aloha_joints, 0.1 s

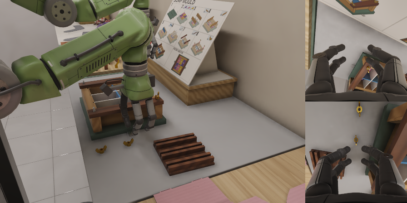R joints -17 -29 22 114 129 136 47, 308 -129 58, 0 0 -100, -15 99 0, 26, tips 18 -21 146, 18 21 147, -18 21 146, -18 -21 147. L joints 8 -20 66 62 127 138 -129, 468 254 136, 0 0 -100, 37 -93 0, 54, tips 19 35 146, 18 -35 146, -18 -35 147, -18 35 146. Torso joints 790. Base. Camera 138 -651 407, 34 82 -45, 92 -38 -1
[0.144, -0.344, 1.154, 1.075, 2.222, 2.412, -2.254, 0.43, 0.019, 0.035, 0.146, 0.018, -0.035, 0.146, -0.018, -0.035, 0.147, -0.018, 0.035, 0.146, -0.295, -0.501, 0.381, 1.982, 2.252, 2.371, 0.827, 0.21, 0.018, -0.021, 0.146, 0.018, 0.021, 0.147, -0.018, 0.021, 0.146, -0.018, -0.021, 0.147, 0.790, 0.000, 0.000, 0.000]

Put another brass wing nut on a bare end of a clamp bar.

[0.144, -0.343, 1.153, 1.074, 2.222, 2.412, -2.253, 0.43, 0.019, 0.035, 0.146, 0.018, -0.035, 0.146, -0.018, -0.036, 0.147, -0.018, 0.036, 0.146, -0.294, -0.495, 0.371, 1.978, 2.262, 2.356, 0.837, 0.20, 0.018, -0.020, 0.146, 0.018, 0.019, 0.147, -0.018, 0.020, 0.146, -0.018, -0.019, 0.147, 0.790, 0.000, 0.000, 0.000]
